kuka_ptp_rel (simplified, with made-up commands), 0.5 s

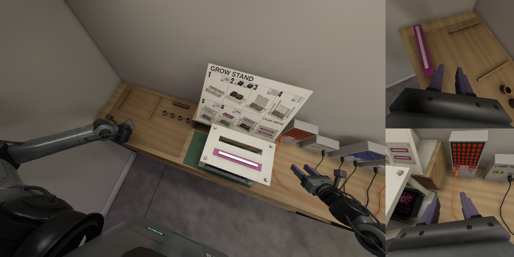R joints 73 95 -112 117 -8 -8 -103, 437 -428 205, 66 24 -71, 34 -94 0, 50. L joints -1 74 -39 114 -31 -69 -37, 373 501 117, 39 54 -75, 82 -58 1, 30. Torso joints 769. Base. Head 20 69. Camera 213 19 854, 34 12 -93, 34 -94 0

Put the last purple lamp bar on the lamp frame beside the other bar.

L: PTP_REL {A1 -3.33, A2 -4.64, A3 8.00, A4 -16.68, A5 -7.99, A6 1.20, A7 12.60}
